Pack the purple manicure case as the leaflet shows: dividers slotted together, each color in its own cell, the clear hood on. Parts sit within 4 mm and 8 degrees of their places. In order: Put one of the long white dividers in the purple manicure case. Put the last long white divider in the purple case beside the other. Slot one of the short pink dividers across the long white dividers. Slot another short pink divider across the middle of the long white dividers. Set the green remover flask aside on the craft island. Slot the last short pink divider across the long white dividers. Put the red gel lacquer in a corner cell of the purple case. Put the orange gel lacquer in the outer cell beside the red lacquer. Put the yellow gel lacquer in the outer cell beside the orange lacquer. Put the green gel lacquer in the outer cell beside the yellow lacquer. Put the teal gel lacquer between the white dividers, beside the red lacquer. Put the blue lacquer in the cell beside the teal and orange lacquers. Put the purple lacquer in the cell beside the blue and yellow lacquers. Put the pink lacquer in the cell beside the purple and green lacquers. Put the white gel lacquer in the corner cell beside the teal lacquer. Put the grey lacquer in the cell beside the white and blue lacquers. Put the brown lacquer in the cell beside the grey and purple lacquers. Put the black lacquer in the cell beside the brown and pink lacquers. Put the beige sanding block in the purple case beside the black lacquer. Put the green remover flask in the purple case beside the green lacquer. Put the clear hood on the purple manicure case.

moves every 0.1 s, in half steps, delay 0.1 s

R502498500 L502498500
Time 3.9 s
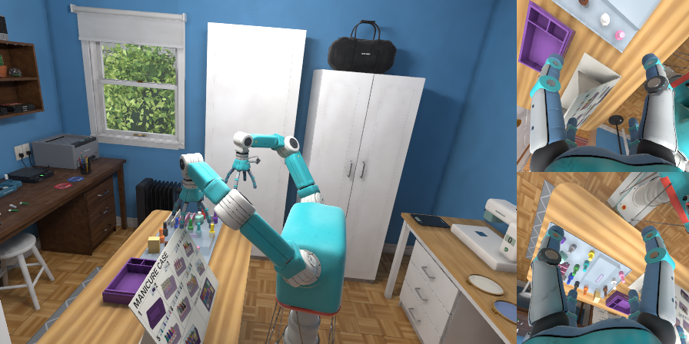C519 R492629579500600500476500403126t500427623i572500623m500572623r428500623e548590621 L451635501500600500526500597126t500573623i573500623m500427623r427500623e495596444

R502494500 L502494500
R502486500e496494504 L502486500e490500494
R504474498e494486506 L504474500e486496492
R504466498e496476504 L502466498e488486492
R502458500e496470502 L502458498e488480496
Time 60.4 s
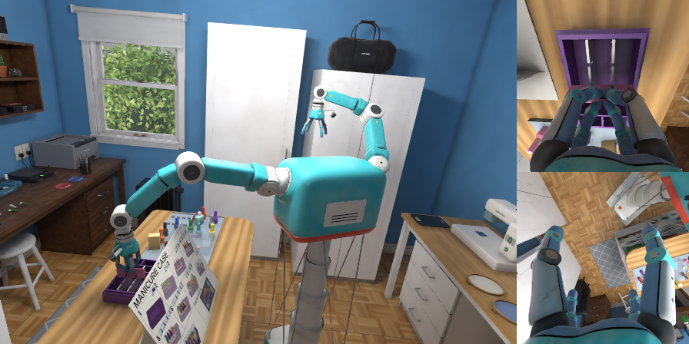C519 R586574650500600500407500462126t500427623i572500623m500572623r428500623e653542636 L399683480506600499424504435004t500509623i509500623m500492623r492500623e450584497

L504510498500500508500
L504512498500500506500
L502514498500500504500
L502518500
L502520500
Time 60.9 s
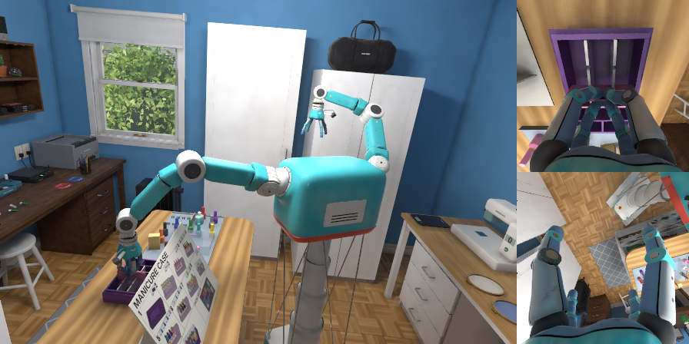C519 R586574650500600500407500462126t500427623i572500623m500572623r428500623e653542636 L400687480500600499424500435004t500509623i509500623m500492623r492500623e451583497

L500518500
L500514500
L502508500
hold
L500498500
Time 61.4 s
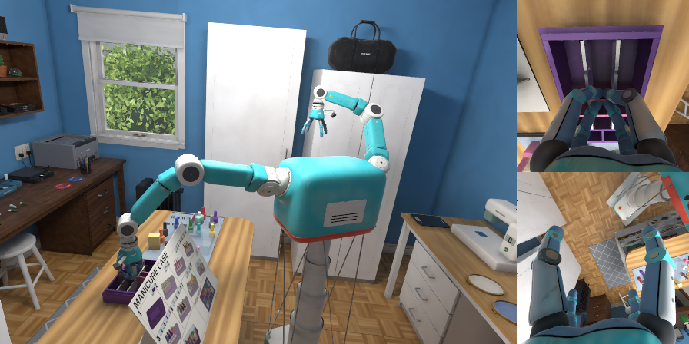C519 R586574650500600500407500462126t500427623i572500623m500572623r428500623e653542636 L400691480500600499424499435004t500509623i509500623m500492623r492500623e449587498

Lt500489493i485501491r516501489
Lt500492495i489501494m500512494r513501493
Lt500497499i496500498m500504498r504500498
L500496500t500501500i501500500m500499500r499500500
L500494500t500502500i502500500m500498500r498500500
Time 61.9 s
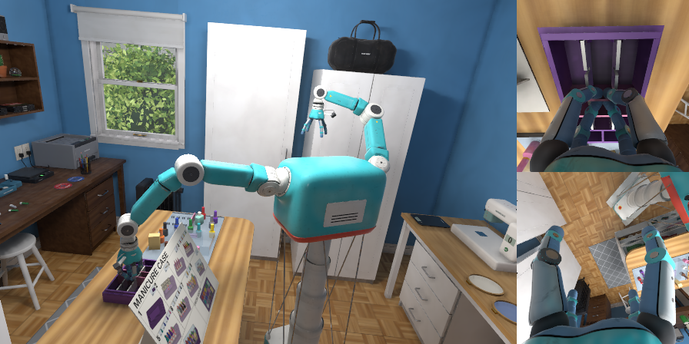C519 R586574650500600500407500462126t500427623i572500623m500572623r428500623e653542636 L400691480500600499424499435006t500510623i510500623m500491623r491500623e449587498

L500492500t500503500i503500500m500497500r497500500
L500492500t500504500i504500500m500496500r496500500
L500490500t500512500i512500500m500487500r487500500
L500480500t500514500i510500500m500489500
L502470502t500513500m500492500r491500500
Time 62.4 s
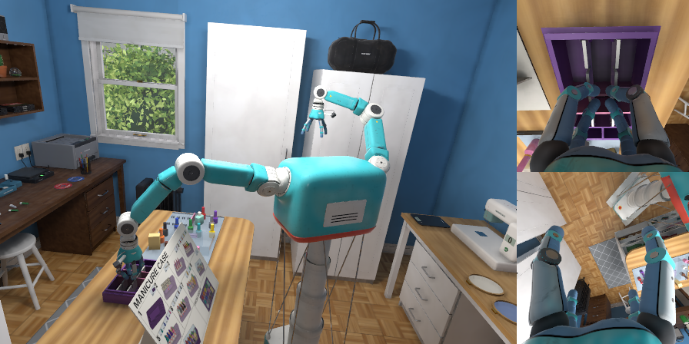C519 R586574650500600500407500462126t500427623i572500623m500572623r428500623e653542636 L400689480500600499424499435021t500517623i517500623m500483623r483500623e450586498

L506452514500504500500t500505500i503500500m500497500
L513436532500508500500t500498500r499500500
L521440560500512500500
L528456581500514500500t500497500
L530472593500514498500
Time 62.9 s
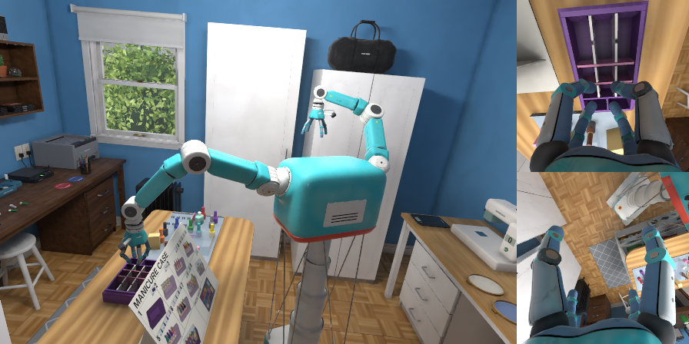C519 R586574650500600500407500462126t500427623i572500623m500572623r428500623e653542636 L403676490499600499420499440032t500523623i522500623m500478623r477500623e455574494

L530484599500514498500e512480496
L532492603500516500500
L532496605502518500500
L534498605500518500500
L534500605500518500500
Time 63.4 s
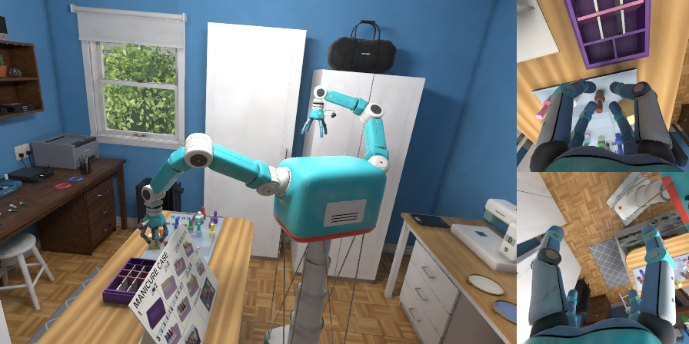C519 R586574650500600500407500462126t500427623i572500623m500572623r428500623e653542636 L412673518500600500412499453031t500522623i522500623m500478623r477500623e458568494

L534500607500520500500
L534500607500520498500
L534498605502518498500
L534498605502518500500
L534498607500520500500
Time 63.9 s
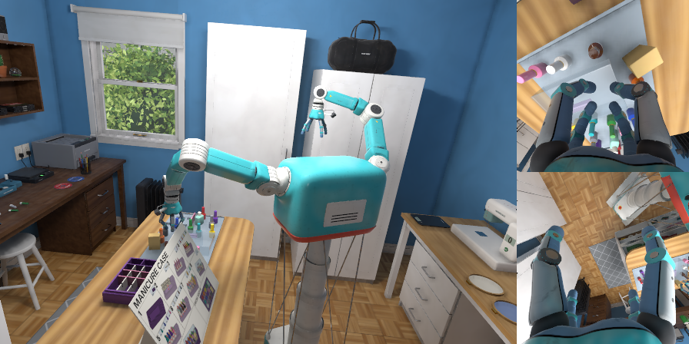C519 R586574650500600500407500462126t500427623i572500623m500572623r428500623e653542636 L422673547500600500405500470031t500522623i522500623m500478623r477500623e453573499

L532500607500520500500
L532500605500518500500
L534498605502516500500
L534498605502516500500
L534500603500516500500e480556574
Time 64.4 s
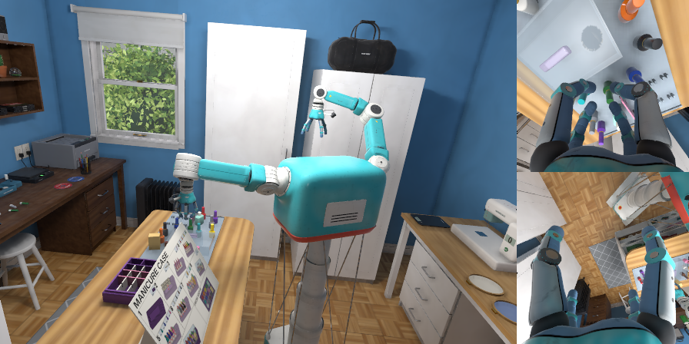C519 R586574650500600500407500462126t500427623i572500623m500572623r428500623e653542636 L431673577500600500401500487031t500522623i522500623m500478623r477500623e445589510

L532502599500516500500e486550580
L530502595500514500500e494544578
L528506581500510500500
L523508566502508500500
L513510540
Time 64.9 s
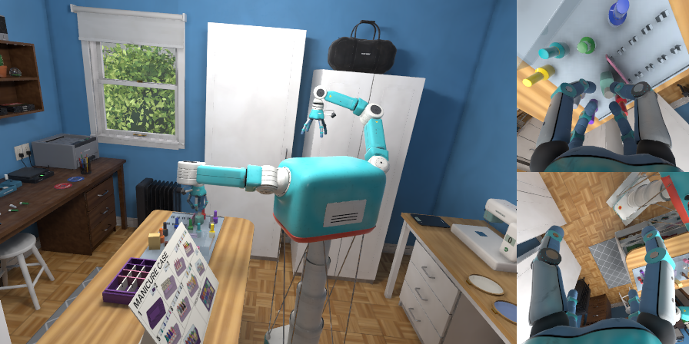C519 R586574650500600500407500462126t500427623i572500623m500572623r428500623e653542635 L440675604500600500400500500031t500522623i522500623m500478623r477500623e442603533

L506512518500502500500
L504508504
hold
hold
hold
hold
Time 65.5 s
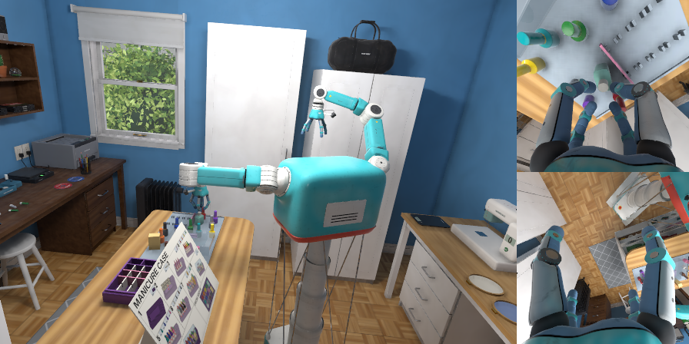C519 R586574650500600500407500462126t500427623i572500623m500572623r428500623e653542635 L441677606500600500400500501031t500522623i522500623m500478623r477500623e442605536

L498504498500506500500
L498514498500510500500
L500526498500510500500
L500532498500510502500
L500528498
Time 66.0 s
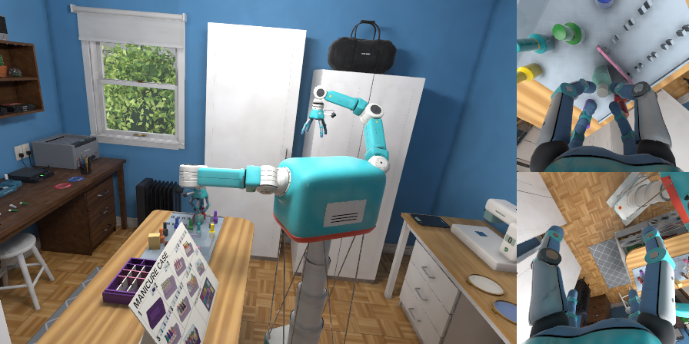C519 R586574650500600500407500462126t500427623i572500623m500572623r428500623e653542636 L440681606500600500400500508031t500522623i522500623m500478623r477500623e443607536

L500518500502502500500
hold
L502500498
hold
hold
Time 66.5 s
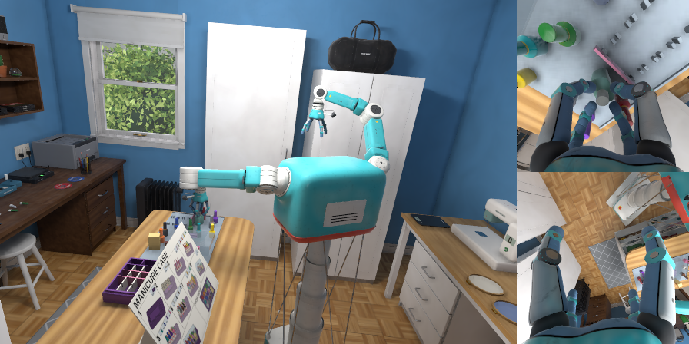C519 R586574650500600500407500462126t500427623i572500623m500572623r428500623e653542635 L440685606500600500400500510031t500522623i522500623m500478623r477500623e443609536

Lt500497500i496500500m500505500r504500500
Lt500496500i495500500r505500500
Lt500496500m500506500r505500500
Lt500496500i495500500m500506500r505500500
Lt500496500i495500500m500506500r505500500
Lt500496501i495500500m500506500r505500500
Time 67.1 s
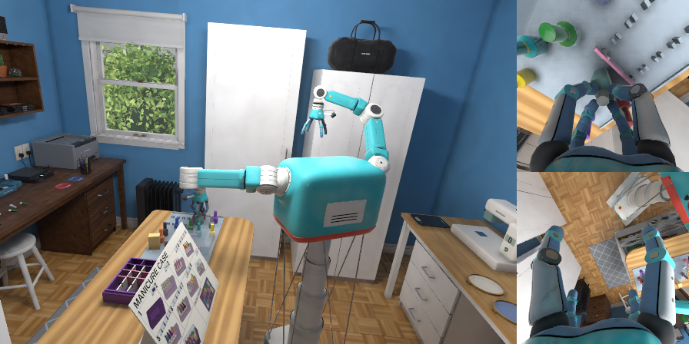C519 R586574650500600500407500462126t500427623i572500623m500572623r428500623e653542635 L440685606500600500400500510021t500518623i517500623m500484624r483500623e443609536

Lt500496501i495500500m500506500r506500500
Lt500501500i499500500m500501499r504500500
Lt500496497i493500496m500508495r507500496
Lt500491494i487500492m500515491r513500492
L500496500t500488494i482500490m500518490r517500490
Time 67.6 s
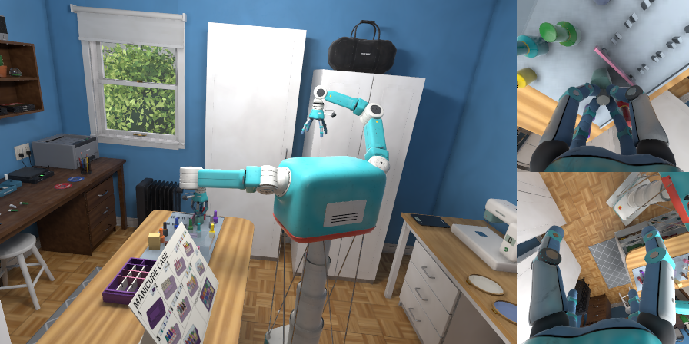C519 R586574650500600500407500462126t500427623i572500623m500572623r428500623e653542635 L440685606500600500400500510015t500515623i514500624m500487624r487500624e443609536

L500484500i484500491
L502470498r516500491
L506446496
L514428496
L534422491
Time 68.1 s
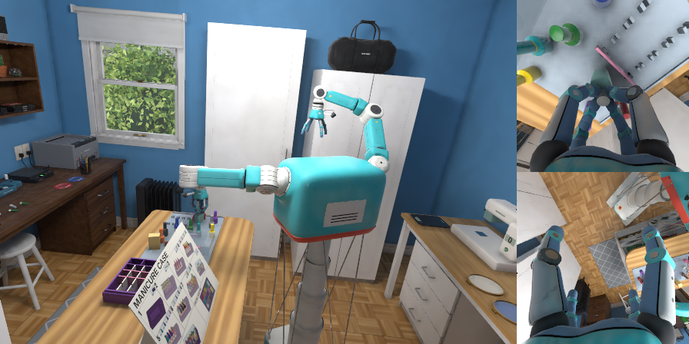C519 R586574650500600500407500462126t500427623i572500623m500572623r428500623e653542635 L440679606500600500400500510012t500514623i513500623m500488623r487500623e442606535

L554426487
L576444480
L590464476
L595486474
L593504474
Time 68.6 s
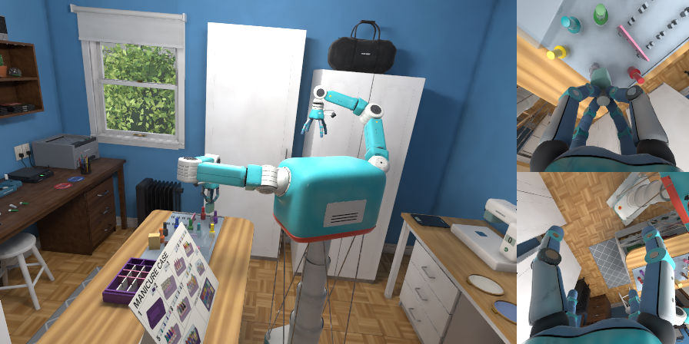C519 R586574650500600500407500462126t500427623i572500623m500572623r428500623e653542635 L457663602499600501400499510012t500514623i513500623m500488623r487500623e442598531

L586522478
L572534482
L554544485
L536550489e502526516
L524550491
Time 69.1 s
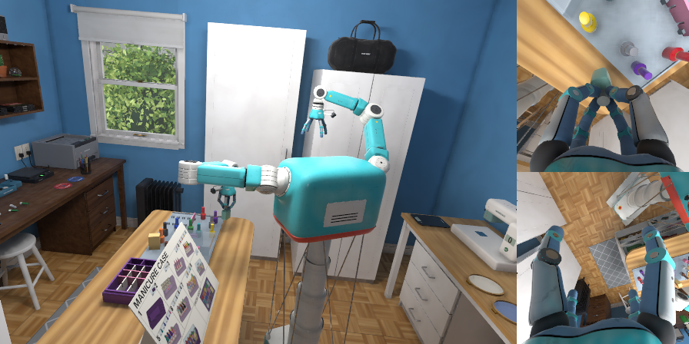C519 R586574650500600500407500462126t500427623i572500623m500572623r428500623e653542635 L478670597500600500400500510012t500514623i513500623m500488623r487500623e442603534

L514548496
L508544496
L504540498
L500530498
L502522498
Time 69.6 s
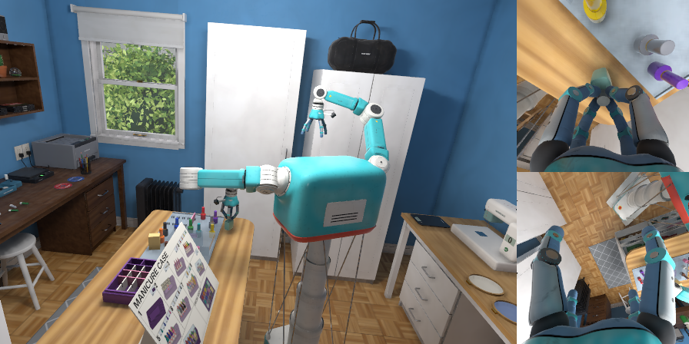C519 R586574650500600500407500462126t500427623i572500623m500572623r428500623e653542636 L481684596500600500400500509012t500514623i513500623m500488623r487500623e443611537

L500510498
hold
hold
hold
Lt500495497i492500496m500509496r508500496
Lt500501500i499500500m500501500r501500500
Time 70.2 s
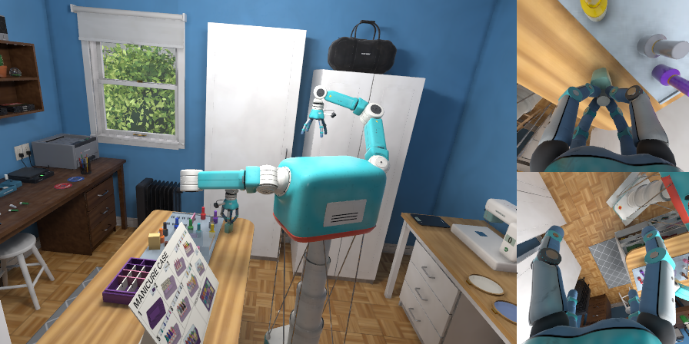C519 R586574650500600500407500462126t500427623i572500623m500572623r428500623e653542636 L481687595500600500400500509012t500514623i513500623m500488623r487500623e443613537

Lt500502500i501500500m500499500r499500500
Lt500502500i503500500m500497500r497500500
Lt500503499i503500499m500496499r496500499
Lt500505500i506500499m500492499r493500499
Li505500500r494500500
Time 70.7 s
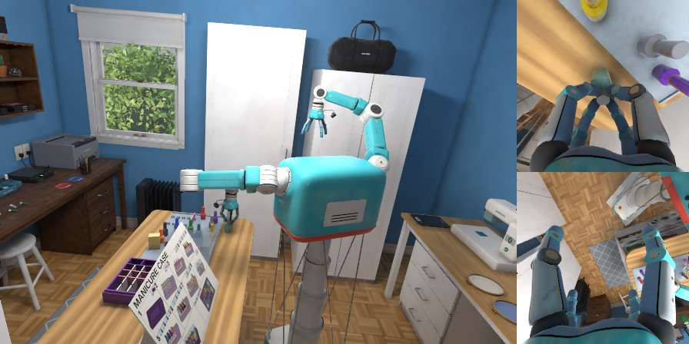C519 R586574650500600500407500462126t500427623i572500623m500572623r428500623e653542636 L481687595500600500400500509020t500518622i516500623m500485623r484500623e443613537

Lm500495500
L502494500
L502486500
L500472500
L500458498
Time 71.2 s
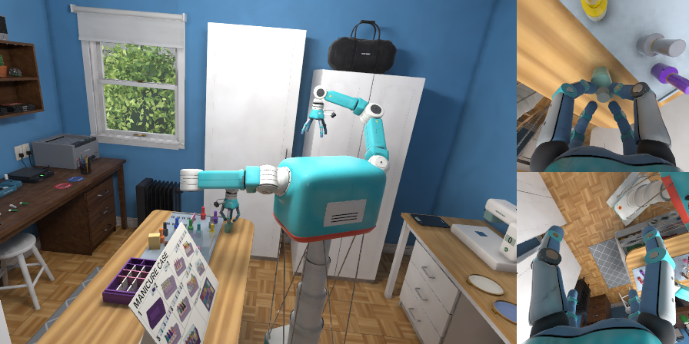C519 R586574650500600500407500462126t500427623i572500623m500572623r428500623e653542636 L481685596500600500400500510029t500521623i521500623m500479623r479500623e443612537

L500458498
L502470500
L500482500
hold
hold
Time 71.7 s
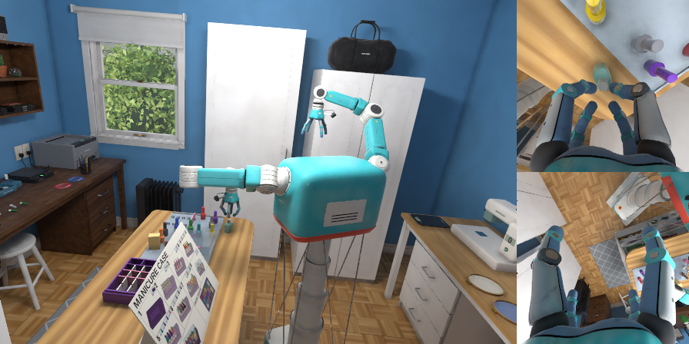C519 R586574650500600500407500462126t500427623i572500623m500572623r428500623e653542636 L481678596500600500400500510029t500521623i521500623m500479623r479500623e443608536

L502498498
hold
L496494500i499500500m500501500r501500500
L488488502500504500500t500492497i489500495m500511495r512500495
L470486505500510500500t500497500i498500500m500503500r503500500
L446486509500520500500t500494498i492500497m500509497r509500497
L430488513500528500500t500487493i481500490m500519490r519500489
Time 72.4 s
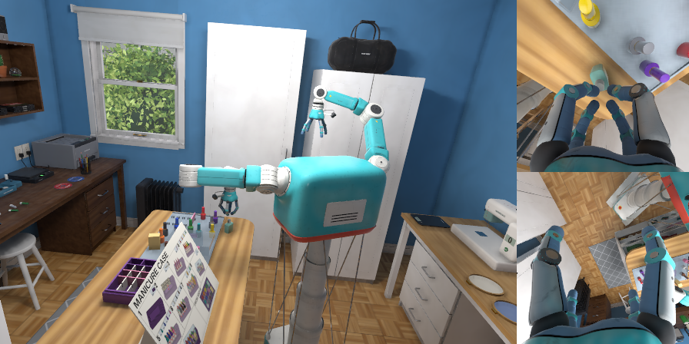C519 R586574650500600500407500462126t500427623i572500623m500572623r428500623e653542636 L478676596500600500401500513019t500517621i515500621m500484621r485500621e442606535

L424492516500532500500t500499500i499500500m500501500r502500500
L422494516500534500500t500495498i493500497m500507497r508500497
L426496516500536500500t500507505i510500506m500491506r490500506
L428496516500536500500m500492504r491500504
L428498514500536500500t500506503
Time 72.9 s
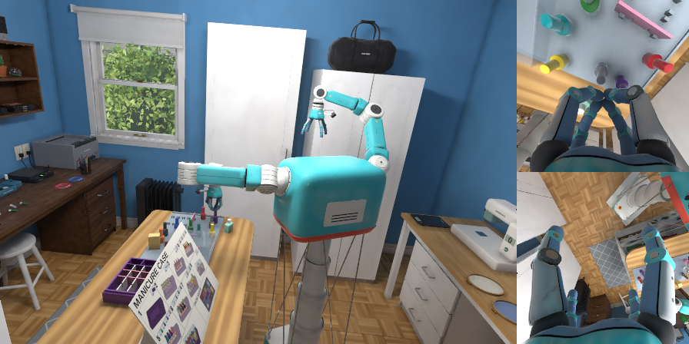C519 R586574650500600500407500462126t500427623i572500623m500572623r428500623e653542636 L456675601500600500411500545011t500513621i511500621m500489621r490500621e442603532

L426500514500536500500
L424500516500536500500
L426502516500532500500i501500500
L434506513500526502500
L454510509500518502500
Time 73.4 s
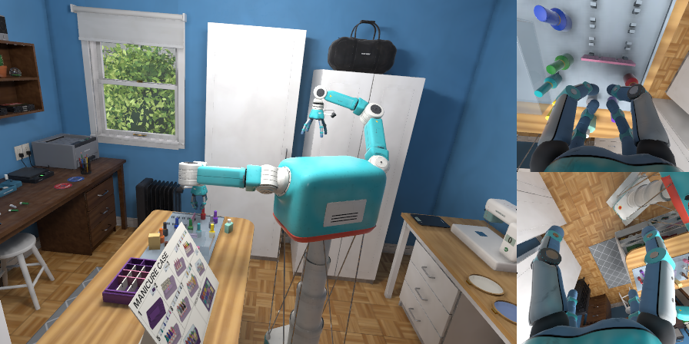C519 R586574650500600500407500462126t500427623i572500623m500572623r428500623e653542636 L437676605501600500427501569021t500517623i517500623m500483623r483500623e442605535

L476512505500510500500
L492510500
L498504498
hold
hold
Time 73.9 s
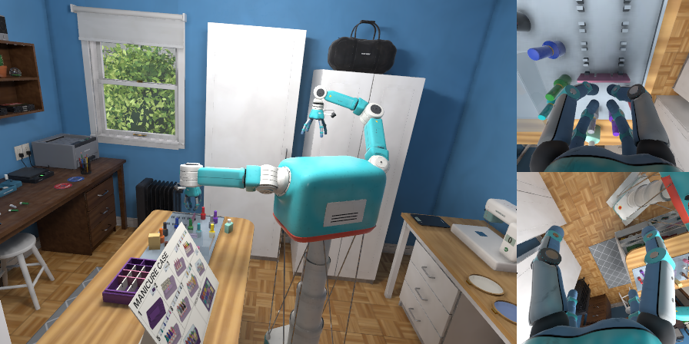C519 R586574650500600500407500462126t500427623i572500623m500572623r428500623e653542636 L431679607501600500434501575021t500517623i517500623m500483623r483500623e443607537

hold
hold
L500510500
L500526500
L500546500
L500556500
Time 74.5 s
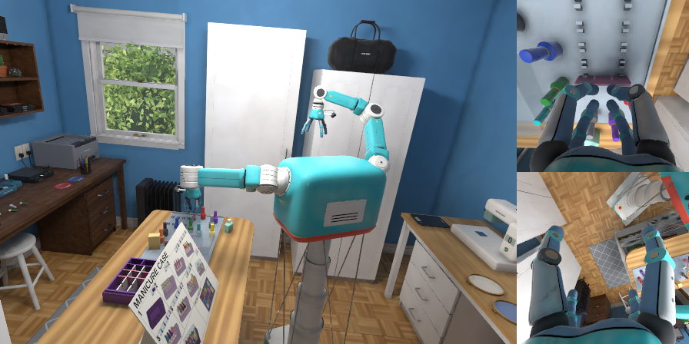C519 R586574650500600500407500462126t500427623i572500623m500572623r428500623e653542636 L430683607500600500433500575021t500517623i517500623m500483623r483500623e443608538

L500546498
L502530498
L502514498
hold
hold
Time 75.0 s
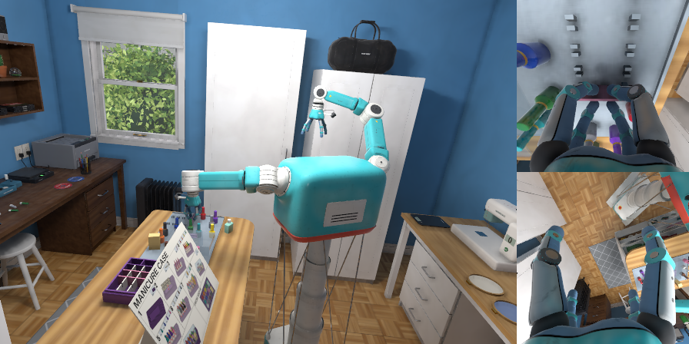C519 R586574650500600500407500462126t500427623i572500623m500572623r428500623e653542636 L431692607500600500433501575021t500517623i517500623m500483623r483500623e444614540

Lt500496500i496500500m500504500r504500500
Lt500495500i495500500m500505500
Lt500495500i495500500r505500500
Lt500495500i494500500m500505500r505500500
Lt500495500i494500500m500505500r505500500
Lt500495500i494500500m500505500r505500500
Lt500499499i497500498m500502499r502500499
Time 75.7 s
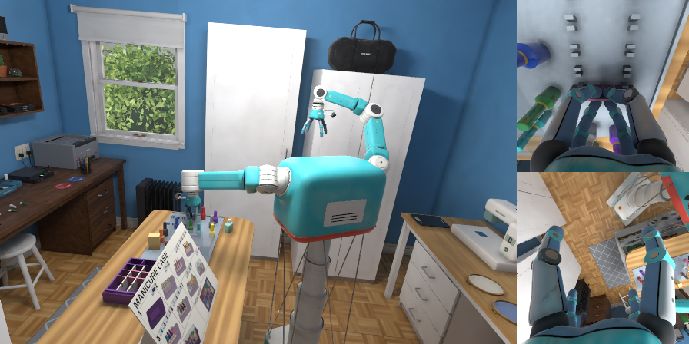C519 R586574650500600500407500462126t500427623i572500623m500572623r428500623e653542636 L431692607500600500433500575008t500510623i511500624m500488624r489500624e444614540

Lt500495497i491500495m500508495r508500495
Lt500491494i486500491m500514491r514500491
Lt500489493i483500490m500517490r517500490
L500496498i484500490m500515491r515500491
L500486498
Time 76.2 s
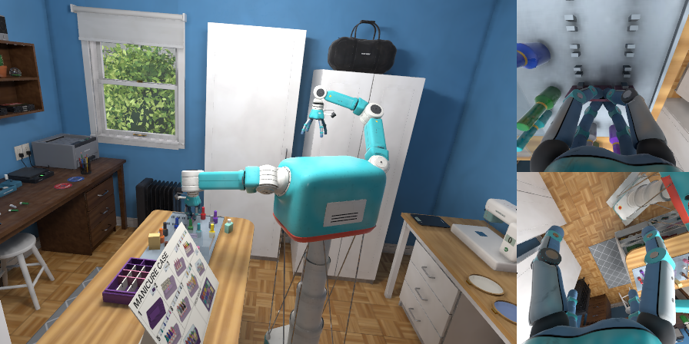C519 R586574650500600500407500462126t500427623i572500623m500572623r428500623e653542636 L431692607500600500433500575004t500509622i508500623m500491622r491500622e444614540

L500470498
L500444496500494500500
L500424490500488500500e492454484
L495416474500482500500
L491420454500478500500
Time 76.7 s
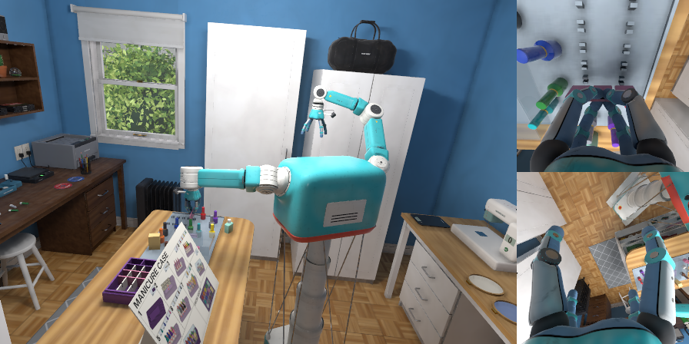C519 R586574650500600499407500462126t500427623i572500623m500572623r428500623e652543635 L430680606500600500429500571004t500508622i508500623m500491622r491500622e442605535

L485438430500474498500
L482462408498472498500
L478482398498470498500
L478492394498468498500
L478496392498468498500
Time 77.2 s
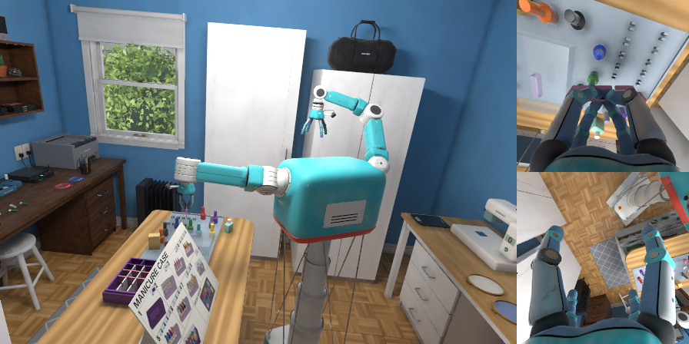C519 R586574650500600500407500462126t500427623i572500623m500572623r428500623e652542635 L426668587501600499415501552004t500508622i508500623m500491622r491500622e443594519

L478498392498468498500
L476498390500466498500
L476496392500464500500
L476496392498464500500
L478496392498464498500
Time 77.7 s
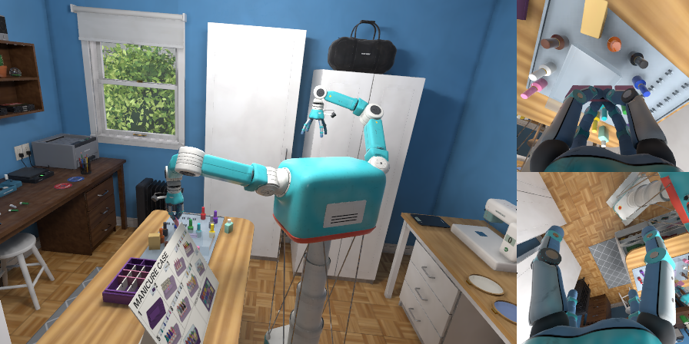C519 R586574650500600500407500462126t500427623i572500623m500572623r428500623e652542635 L419668557503600499403503522004t500508622i508500623m500491622r491500622e450580502

L478496392498464498500
L476496392498464498500
L476496392498466498500
L478498392498466498500
L478498392498466500500
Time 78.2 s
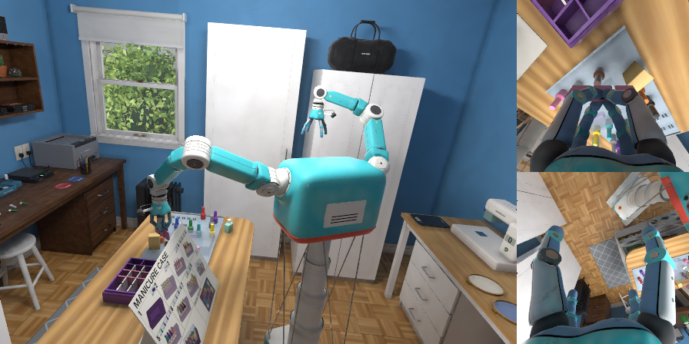C519 R586574650500600500407500462126t500427623i572500623m500572623r428500623e652542635 L412668528505600498401505489004t500508622i508500623m500491622r491500622e457570496

L476496392498466500500
L476496392498466498500
L478498394498468498500
L478502396498470500500
L478504396500472500500
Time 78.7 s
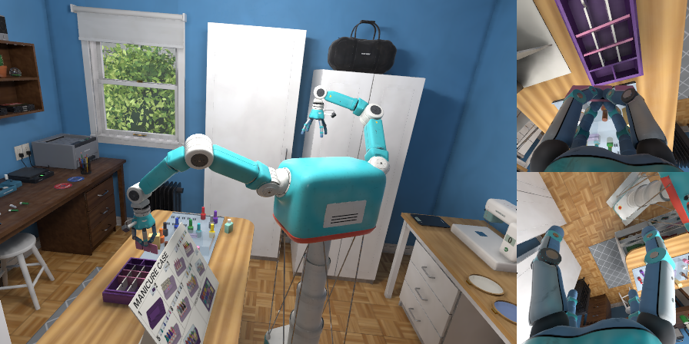C519 R586574650500600500407500462126t500427623i572500623m500572623r428500623e652542635 L406668499507600499410506458004t500508622i508500623m500491622r491500622e458569494

L480510402500474500500
L480520410498476500500
L484532428498480498500
L487540448498484500500
L493536472
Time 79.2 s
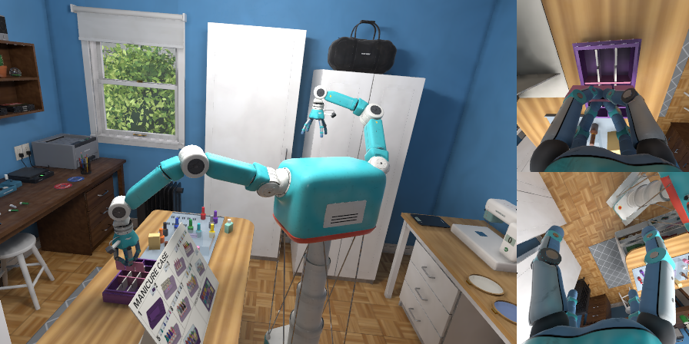C519 R586574650500600500407500462126t500427623i572500623m500572623r428500623e652542635 L400674474508600500422506437004t500508622i508500623m500491622r491500622e453580495

L498526490500496500500
L502512498
hold
L500498500
hold
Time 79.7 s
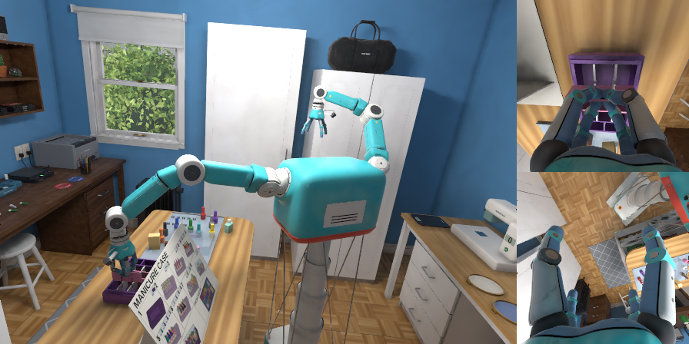C519 R586574650500600500407500462126t500427623i572500623m500572623r428500623e652542635 L399680471508600500425506434004t500508622i508500623m500491622r491500622e450586497

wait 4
L500498500
hold
hold
L500504500498500500500
L502510498
L502510498498500500500
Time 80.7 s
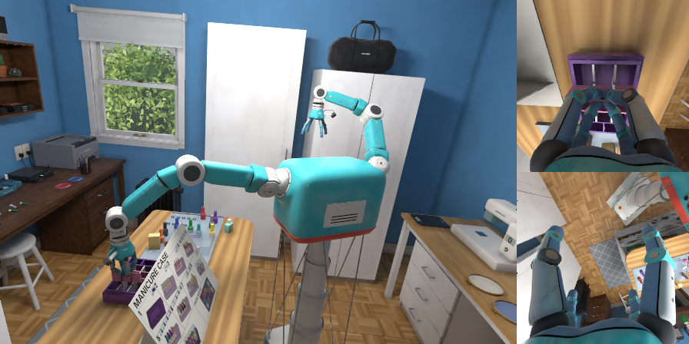C519 R586574650500600500407500462126t500427623i572500623m500572623r428500623e652542635 L399681471508600499425505434004t500508622i508500623m500491622r491500622e450587497

L500508498
L498504500
L496502498
L496500498
L498500500500500502500
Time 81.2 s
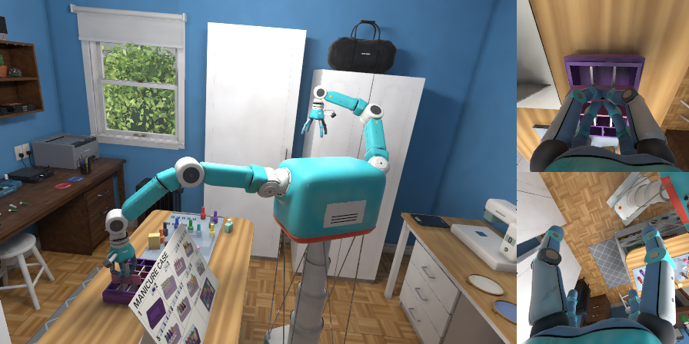C519 R586574650500600500407500462126t500427623i572500623m500572623r428500623e652542635 L399683471508600498425505434004t500508622i508500623m500491622r491500622e449589497

L500502500500500506500
L502504500500500508500
L502508500500500508500
L502510498500500508500
L504514498500500506500
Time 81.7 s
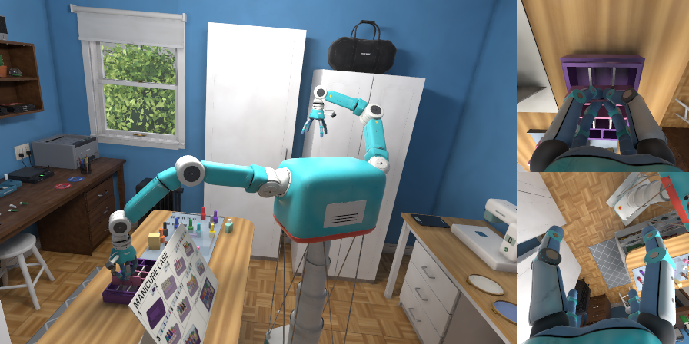C519 R586574650500600500407500462126t500427623i572500623m500572623r428500623e652542635 L399685471503600498425501434004t500508622i508500623m500491622r491500622e450587497

L504516498500500504500
L502518500
L500520500
L500518500
L502514500
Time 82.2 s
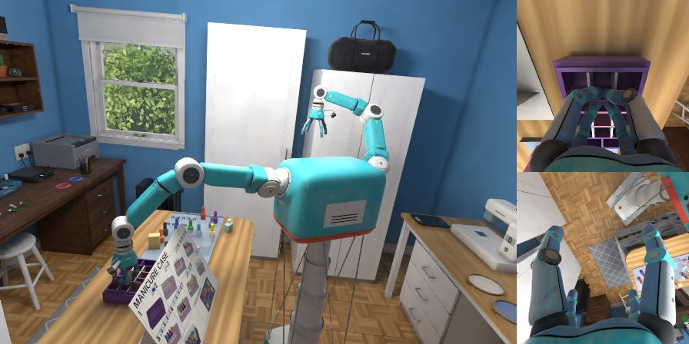C519 R586574650500600500407500462126t500427623i572500623m500572623r428500623e652542635 L399690470500600498425499434004t500508622i508500623m500491622r491500622e449589497

L500506500
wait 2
Lt500493496i488501493m499511494r511501494
Lt500498499i496500498m500504498r504500498
L500494500t500501500i501500500m500499500r499500500
Lt500502500i502500500m500498500r498500500
